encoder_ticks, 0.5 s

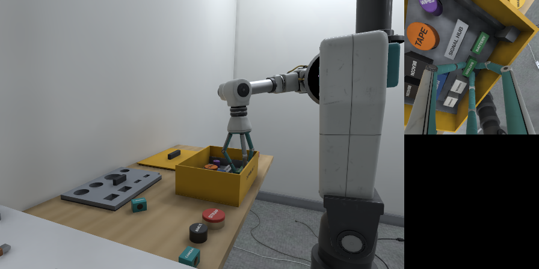R joints 112 81 -115 132 -90 86 49, 309 -290 46, -10 -1 -100, -99 -2 10, 19, tips 0 -21 200, 12 7 198, -10 7 198. Torso joints 284. Base. Camera 79 539 343, 42 -89 -19, -90 -43 2
3326,2966,737,3546,1028,3026,2609,19,0,-21,200,12,7,198,-10,7,198,284,0,0,2048

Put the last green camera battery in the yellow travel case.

3317,2964,734,3544,1019,3017,2610,4,0,-13,198,12,2,197,-8,0,197,284,0,0,2048
